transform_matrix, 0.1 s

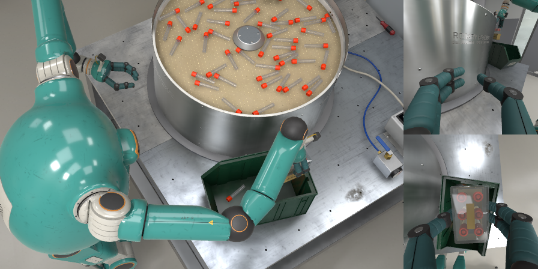R 633 -186 981, 21 2 -98, 7 -100 -1, 50, tips 0 -34 145, 12 33 146, -12 33 146. L 283 358 853, 79 -61 -9, -61 -79 4, 22, tips 0 20 146, 12 -19 147, -12 -19 147. Base. Camera 13 -798 2522, 22 45 -87, 93 -37 4
right matrix: 0.976 0.075 0.207 0.633 0.071 -0.997 0.024 -0.186 0.208 -0.008 -0.978 0.981; gripper: 0.050; thumb: 0.000 -0.034 0.145; index: 0.012 0.033 0.146; middle: -0.012 0.033 0.146
left matrix: 0.094 -0.610 0.786 0.283 -0.027 -0.791 -0.611 0.358 0.995 0.036 -0.091 0.853; gripper: 0.022; thumb: 0.000 0.020 0.146; index: 0.012 -0.019 0.147; middle: -0.012 -0.019 0.147
base: 0.000 0.000 0.000

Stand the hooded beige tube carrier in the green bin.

right matrix: 0.975 0.083 0.207 0.632 0.080 -0.996 0.025 -0.185 0.208 -0.008 -0.978 0.977; gripper: 0.035; thumb: 0.000 -0.006 0.136; index: 0.012 0.011 0.141; middle: -0.012 0.011 0.141
left gripper: 0.023; thumb: 0.000 0.021 0.145; index: 0.012 -0.020 0.147; middle: -0.012 -0.019 0.146
